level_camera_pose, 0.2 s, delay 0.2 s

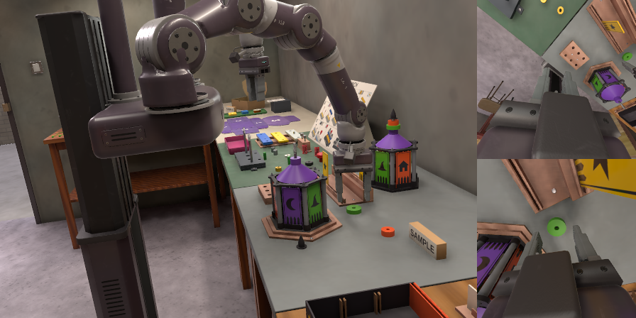R 262 429 1040, 0 100 -1, 99 0 -13, 60. L 39 178 1321, 0 100 0, 63 0 -78, 26. Base. Camera 475, -3 27 96, 99 11 0
R565607510500600499599500487060 L510544580500600500563500422026 B500500500

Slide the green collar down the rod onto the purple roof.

R566615510500600500599500488060
